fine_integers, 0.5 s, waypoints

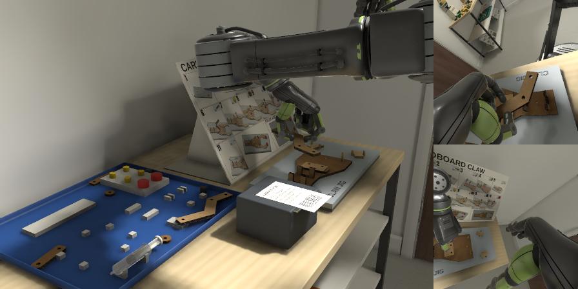R 422 62 361, 0 0 -100, 100 0 0, 96, tips 15 -12 123, 21 106 124, 4 106 125, -13 107 122, -28 104 102. L 456 201 98, -3 4 -100, 41 91 2, 9, tips 18 -30 107, 18 -62 108, 7 -45 63, -11 -43 56, -22 -42 51. Base. Camera -465 675 450, 90 -28 -33, -29 -96 0
42212,6150,36082,22212,22207,-39,9600,1493,-1202,12307,2112,10563,12425,394,10632,12533,-1255,10667,12163,-2816,10435,10223,45603,20079,9751,-6476,-30345,-444,866,1810,-2987,10682,1815,-6236,10819,659,-4469,6265,-1051,-4300,5577,-2184,-4170,5105,0,0,0

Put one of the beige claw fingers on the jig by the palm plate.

42231,6143,36076,22215,22211,-27,9600,1492,-1200,12307,2112,10562,12425,393,10631,12533,-1256,10666,12164,-2816,10434,10224,48215,9044,9694,-14893,-27275,-771,0,1790,-3471,10395,1932,-5522,10526,657,-4471,6256,-1074,-4330,5539,-2107,-4170,5189,-1,5,1
